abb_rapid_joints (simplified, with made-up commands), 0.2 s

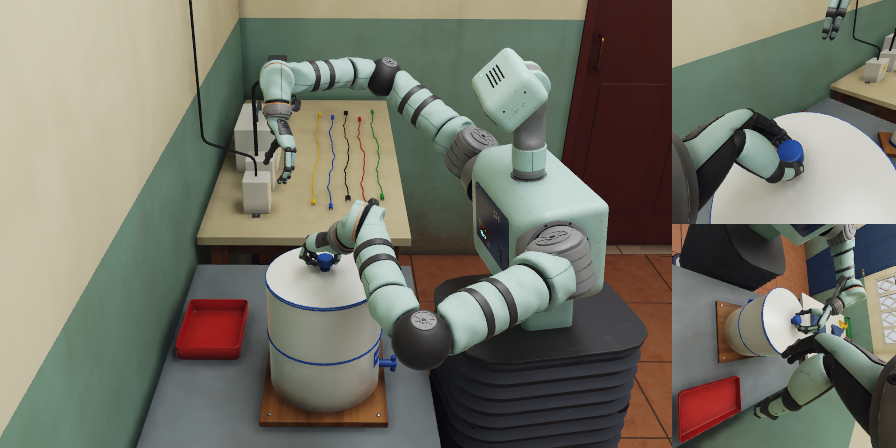R joints 115 82 -95 86 -69 93 55, 514 -288 428, 37 -3 -93, -39 90 -19, 69, tips 13 -2 105, 18 79 105, 4 80 105. L joints 80 45 -58 119 82 -74 103, 436 -51 326, -18 -47 -86, -93 36 0, 27, tips 13 -19 104, 17 -58 105, 3 -58 105. Torso joints 243. Base. Camera 615 1195 1081, -14 -87 -47, -99 16 0
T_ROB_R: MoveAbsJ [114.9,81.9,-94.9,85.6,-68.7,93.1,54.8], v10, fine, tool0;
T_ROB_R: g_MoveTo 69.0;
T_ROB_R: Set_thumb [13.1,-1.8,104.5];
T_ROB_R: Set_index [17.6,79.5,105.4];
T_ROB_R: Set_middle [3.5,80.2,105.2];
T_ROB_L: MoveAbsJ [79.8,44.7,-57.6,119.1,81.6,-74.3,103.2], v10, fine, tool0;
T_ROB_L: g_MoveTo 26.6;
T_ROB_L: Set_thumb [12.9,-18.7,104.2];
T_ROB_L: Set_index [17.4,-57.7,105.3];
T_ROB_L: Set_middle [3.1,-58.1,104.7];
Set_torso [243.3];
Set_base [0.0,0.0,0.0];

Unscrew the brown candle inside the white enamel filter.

T_ROB_R: MoveAbsJ [115.0,81.8,-94.7,87.4,-68.9,92.2,56.2], v50, fine, tool0;
T_ROB_R: g_MoveTo 68.8;
T_ROB_R: Set_thumb [13.0,-1.8,104.5];
T_ROB_R: Set_index [17.7,79.4,105.4];
T_ROB_R: Set_middle [3.5,80.5,105.2];
T_ROB_L: MoveAbsJ [81.5,45.2,-57.1,119.0,83.8,-74.9,103.4], v60, fine, tool0;
T_ROB_L: g_MoveTo 12.0;
T_ROB_L: Set_thumb [14.1,-34.3,100.3];
T_ROB_L: Set_index [16.9,-46.1,102.3];
T_ROB_L: Set_middle [3.7,-53.7,103.3];
